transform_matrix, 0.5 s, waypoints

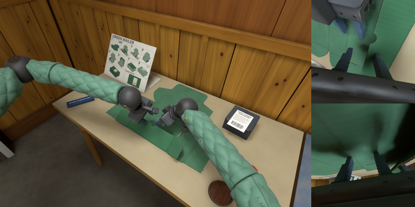R 848 4 18, 1 65 -76, -100 1 0, 49. L 788 41 59, 41 -1 -91, -91 1 -41, 49. Base. Camera 361 -347 697, 57 45 -69, 60 -80 -2
right matrix: -0.006 -1.000 0.009 0.848 -0.760 0.011 0.650 0.004 -0.650 -0.003 -0.760 0.018; gripper: 0.049
left matrix: -0.013 -0.913 0.407 0.788 -1.000 0.009 -0.011 0.041 0.007 -0.407 -0.913 0.059; gripper: 0.049
base: 0.000 0.000 0.000

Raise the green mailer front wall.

right matrix: -0.008 -1.000 0.001 0.845 -0.768 0.007 0.640 0.006 -0.640 0.005 -0.769 0.007; gripper: 0.050
left matrix: -0.012 -0.956 0.292 0.718 -1.000 0.010 -0.009 0.032 0.006 -0.292 -0.956 0.088; gripper: 0.050
